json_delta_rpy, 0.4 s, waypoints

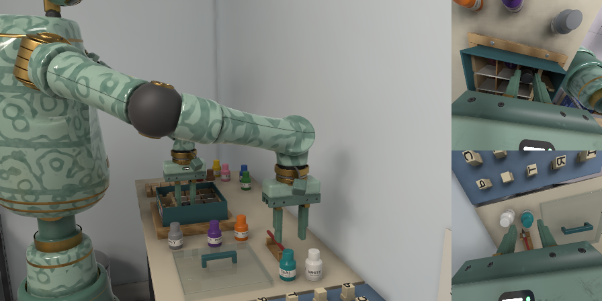R 517 -415 907, -1 -1 -100, -100 0 1, 42. L 349 -84 875, 0 0 -100, -100 1 0, 26. Base. Camera 181 -1192 1299, 24 94 -24, 97 -25 -2

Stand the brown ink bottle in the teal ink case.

{"right": {"position": {"x": 0.6, "y": 0.2, "z": 0.8}, "rotation": {"roll": 0.5, "pitch": -0.7, "yaw": 0.0}}, "left": {"position": {"x": 0.3, "y": 1.3, "z": 27.5}, "rotation": {"roll": 0.1, "pitch": -0.1, "yaw": 0.4}}, "base": {"forward": 0.0, "left": -0.5, "turn_left": 0.0}}
